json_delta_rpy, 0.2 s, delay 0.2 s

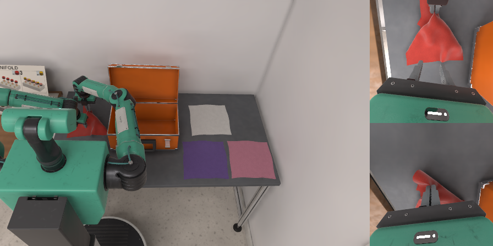R 703 95 60, 1 0 -100, -1 -100 0, 2. L 545 101 101, 27 -1 -96, -14 -99 -3, 45. Base. Camera -436 -363 1329, 64 -8 -77, -3 -100 8

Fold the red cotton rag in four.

{"right": {"grip": 0.00}, "left": {"position": {"x": 4.9, "y": -4.5, "z": -4.4}, "rotation": {"roll": -0.4, "pitch": -0.1, "yaw": 2.1}}}
